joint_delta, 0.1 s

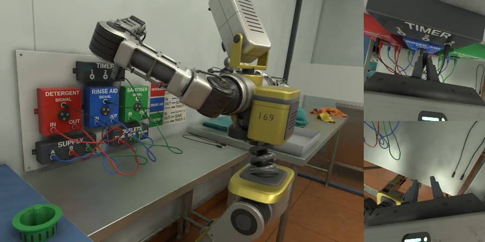R joints 146 96 -119 129 115 -95 17, 298 -306 278, 13 34 -93, 41 -87 -26, 30. L joints 120 39 -93 98 -89 85 -125, 517 153 381, 50 -4 -87, -7 -100 0, 12. Torso joints 376. Base. Camera -264 831 460, 54 -81 -24, -82 -57 8

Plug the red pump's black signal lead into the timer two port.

L498506499506487488500488 B500500500
